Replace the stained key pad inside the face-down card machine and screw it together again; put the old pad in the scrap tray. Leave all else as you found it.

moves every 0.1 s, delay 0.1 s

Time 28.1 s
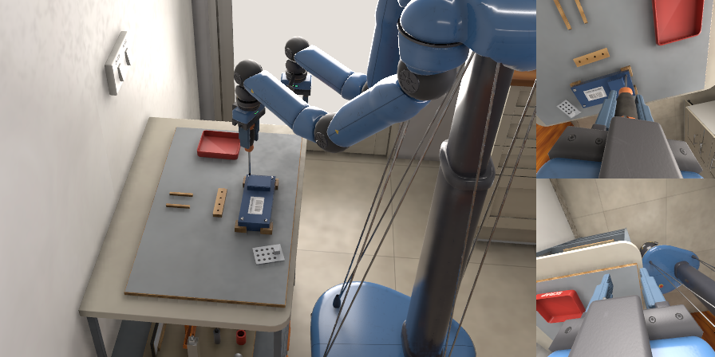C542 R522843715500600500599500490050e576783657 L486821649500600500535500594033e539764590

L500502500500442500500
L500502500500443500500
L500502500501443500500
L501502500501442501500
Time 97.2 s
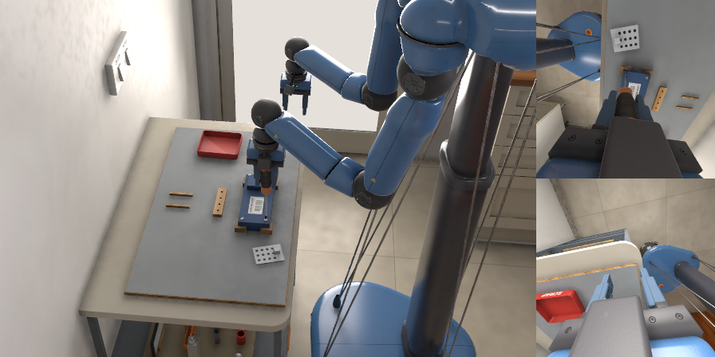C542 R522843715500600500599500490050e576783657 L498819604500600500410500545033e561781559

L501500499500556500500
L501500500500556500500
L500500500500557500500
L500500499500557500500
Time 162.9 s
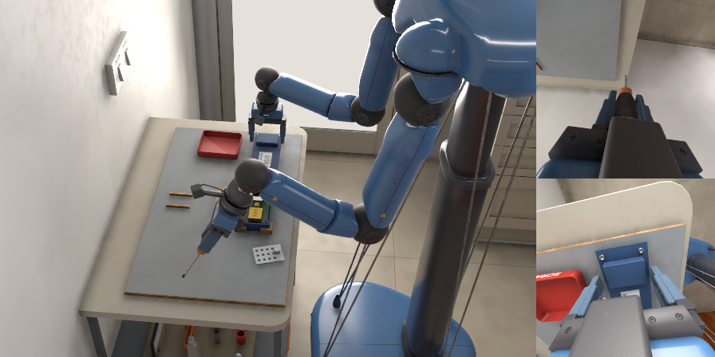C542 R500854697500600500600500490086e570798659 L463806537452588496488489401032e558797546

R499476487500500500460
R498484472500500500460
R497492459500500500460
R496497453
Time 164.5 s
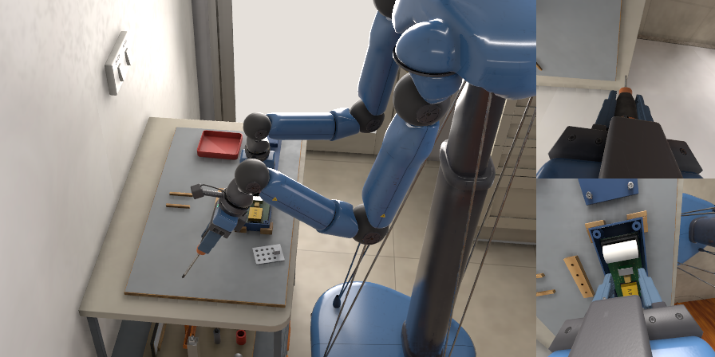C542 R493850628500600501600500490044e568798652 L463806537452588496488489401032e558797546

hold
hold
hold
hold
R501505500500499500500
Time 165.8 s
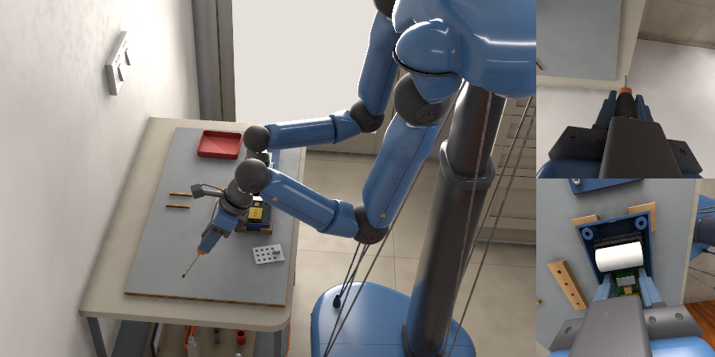C542 R492859629500600500600500491044e569798652 L463806537452588496488489401032e558797546

R501500500500500500460
R501500500500500500460
R500500500500500500460
hold
hold
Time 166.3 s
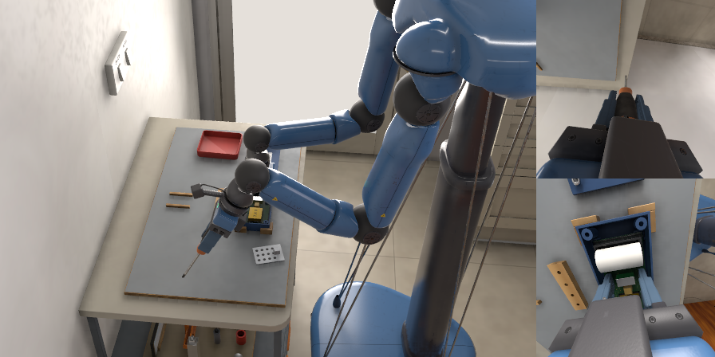C542 R493859629500600500600500491030e569798652 L463806537452588496488489401032e558797546

R500500500500500500466
hold
hold
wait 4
R500495500
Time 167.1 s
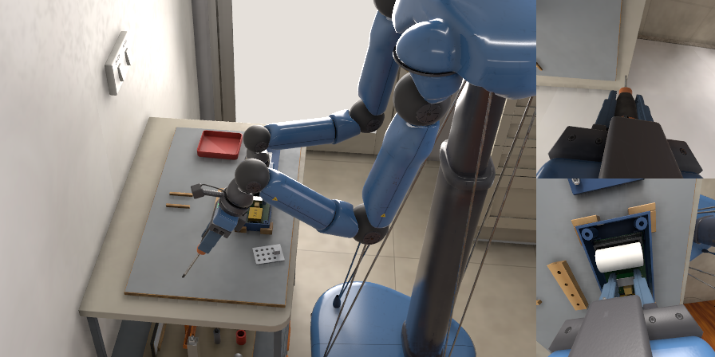C542 R493859629500600500600500491029e569798652 L463806537452588496488489401032e558797546

R500488500
R500479500
R499473498
R490477488
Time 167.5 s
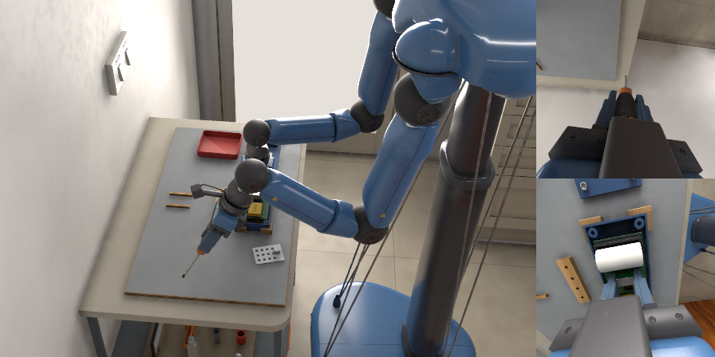C542 R492851628500600500600500491029e568798652 L463806537452588496488489401032e558797546

R480486477
R474493470500500500500
R471497467
R470499467
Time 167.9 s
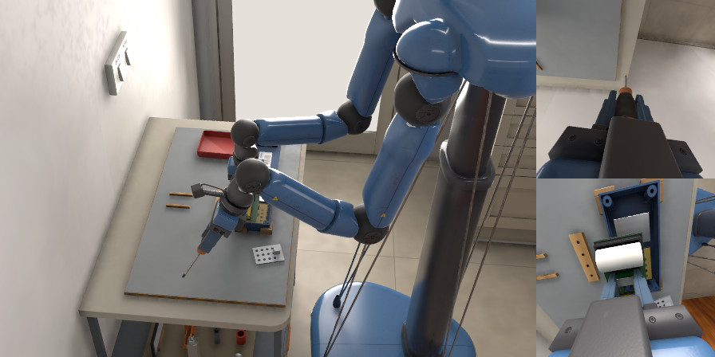C542 R481847616500600501600500491029e555795646 L463806537452588496488489401032e558797546

R471499467
R471498467499501501500
R472499467
R473501468
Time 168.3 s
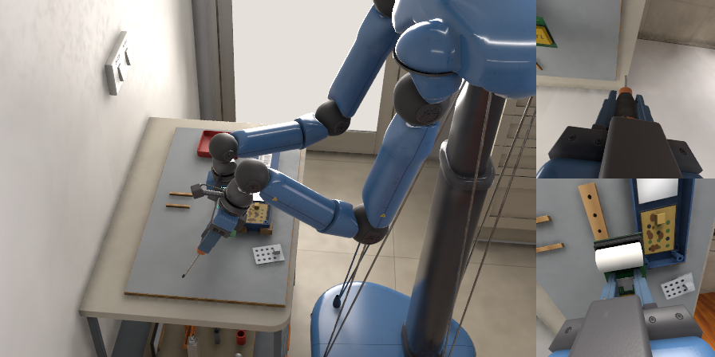C542 R468847602500600500600500490029e540788637 L463806537452588496488489401032e558797546

R475505471
R483515481
R492523491
R498523498
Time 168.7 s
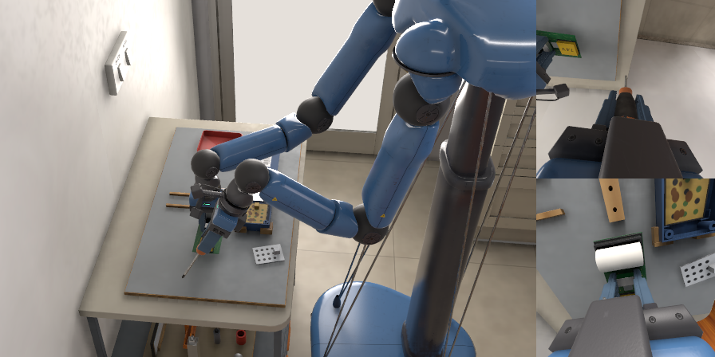C542 R460855592500600500600500490029e530780629 L463806537452588496488489401032e558797546

R500519500
R501514501
R501509501
R500504500
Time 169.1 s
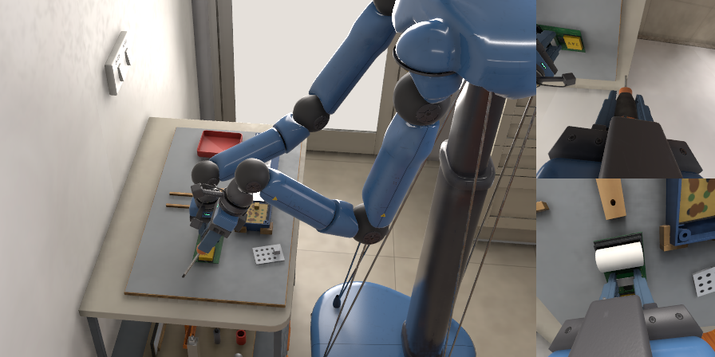C542 R460861593500600500600500490029e528779629 L463806538452588496488489401032e558797546

hold
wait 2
R501500500500500500515
hold
hold
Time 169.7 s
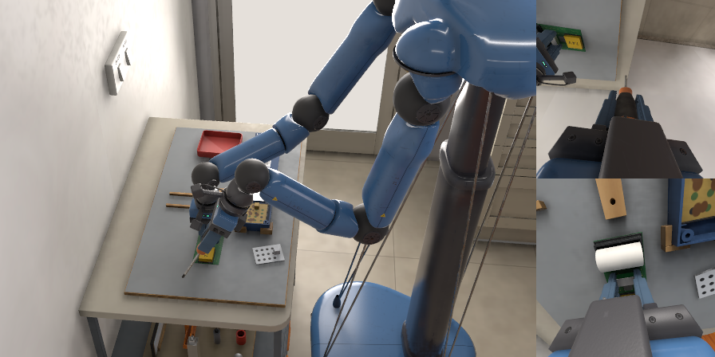C542 R460861592500600500600500490037e528779628 L463806537452588496488489401032e558797546

hold
hold
hold
R500495501
R500488501
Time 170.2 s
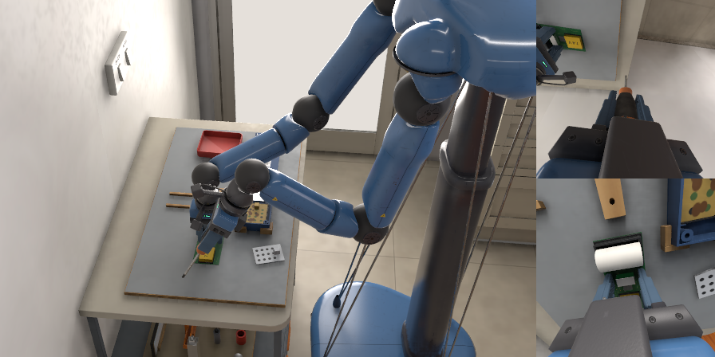C542 R460861593500600500600500490044e528779629 L463806537452588496488489401032e558797546

R501481501
R502475501
R508476508500500500488
R519484518
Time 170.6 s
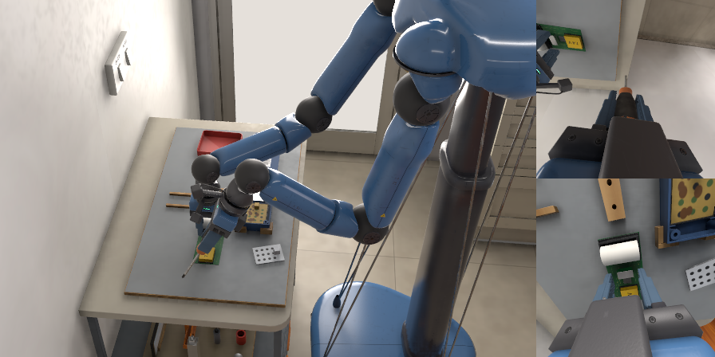C542 R461852593499600500600501490044e532783631 L463806537452588496488489401032e558797546

R529492527
R534497532
R535500535
R536501535
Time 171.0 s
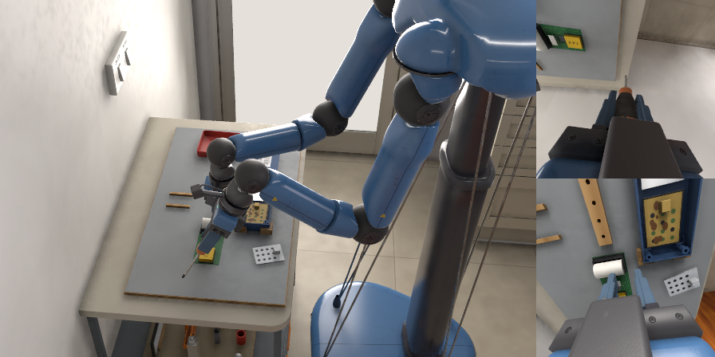C542 R475848607499600500599501490032e548793641 L463806538452588496488489401032e558797546

R535501534
R534501532
R528504526
R517508517
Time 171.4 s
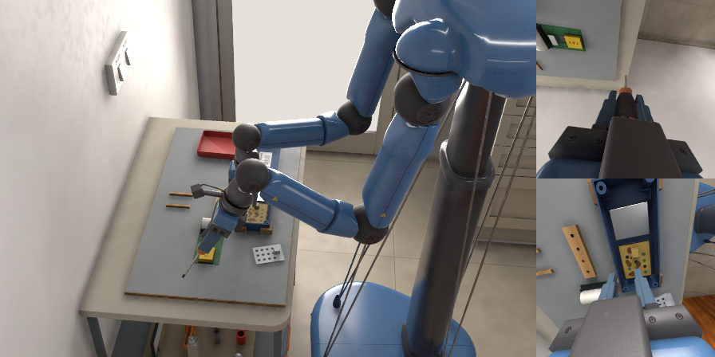C542 R489849620499600500599501490032e565798650 L463806537452588496488489401032e558797546

R508508508
hold
R500501500
R500500500
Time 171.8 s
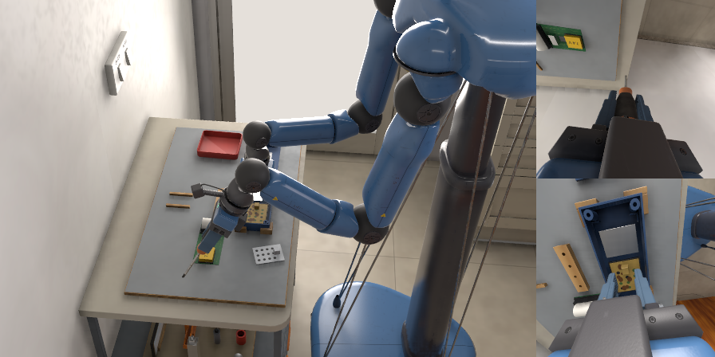C542 R492851623500600500600500490032e567798651 L463806537452588496488489401032e558797546

R501500501500499500500
hold
hold
hold
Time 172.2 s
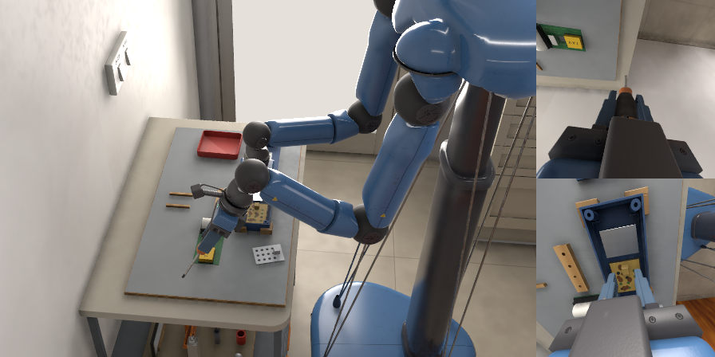C542 R492851623500600500600500491032e567798651 L463806537452588496488489401032e558797546

R500508500
R500516500
R500518500
R500515500
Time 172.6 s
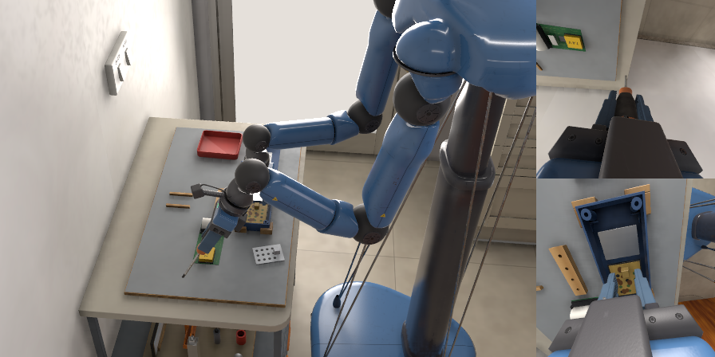C542 R492857623500600500600500491032e567798651 L463806537452588496488489401032e558797546

R501509500
R501502500500500500500
hold
R500499500500500500468
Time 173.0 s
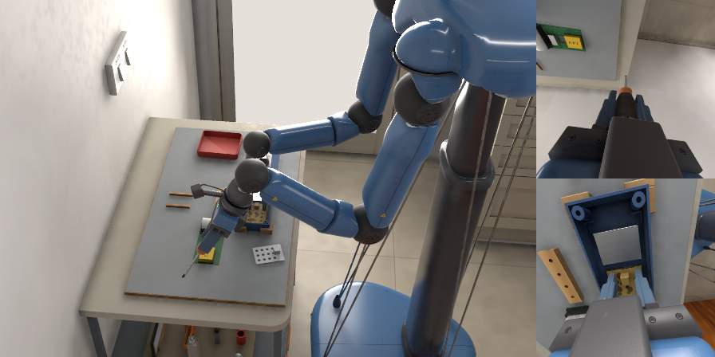C542 R492859623500600500600500491032e567798651 L463806537452588496488489401032e558797546

R500500500
hold
hold
hold
hold
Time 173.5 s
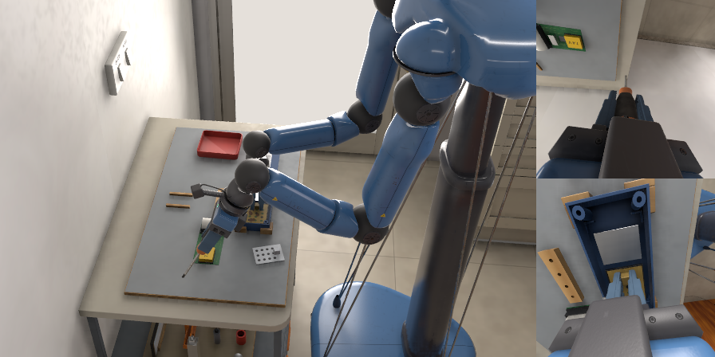C542 R492859623500600500600500491013e567798651 L463806537452588496488489401032e558797546

hold
hold
R500494500
R500486500
R500476500
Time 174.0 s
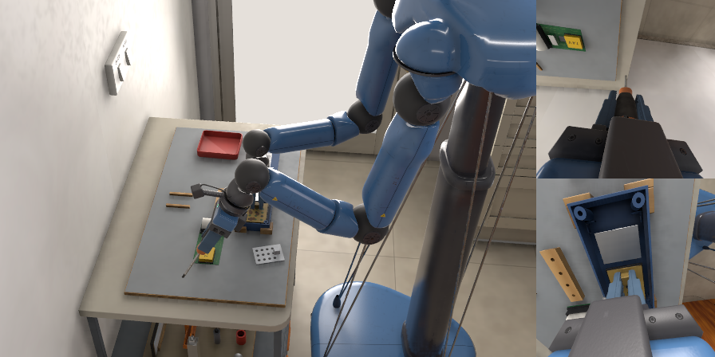C542 R492856623500600500600500491013e567798651 L463806537452588496488489401032e558797546

R499471504
R492478519
R485489536
R482496545500501500500
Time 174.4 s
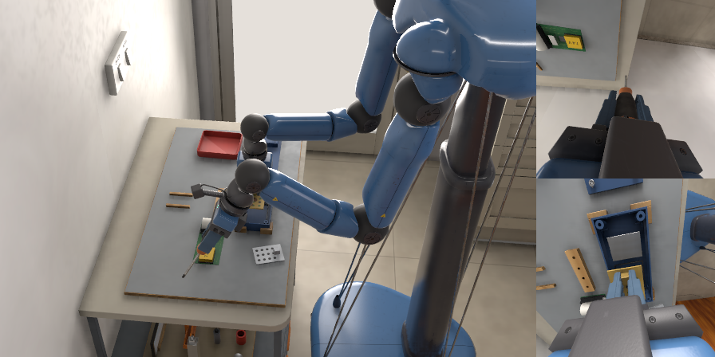C542 R489847631500600500600500491013e566798652 L463806537452588496488489401032e558797546

R481499548
R481500549501501500500
R481500549501501500500
R480500549
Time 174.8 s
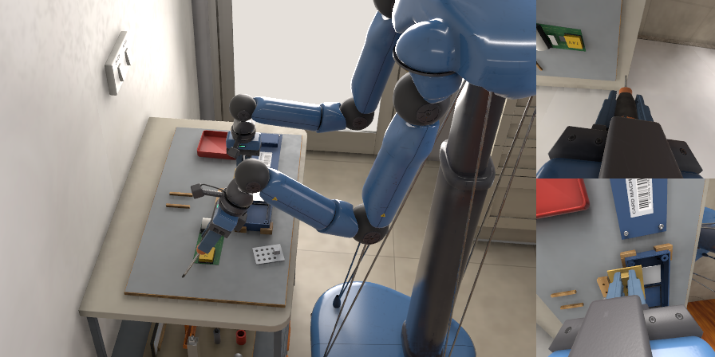C542 R479847656500600499599500489013e560797655 L463806537452588496488489401032e558797546

R480500549501501500500
R480499549
R480499549
R481500548500501501500
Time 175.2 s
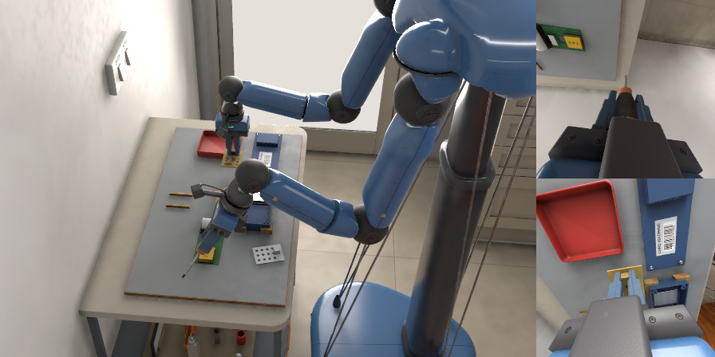C542 R472847675501600500599499488013e550794660 L463806537452588496488489401032e558797546

R481500548
R481500547501501500500
R483501543501501500500
R489506529
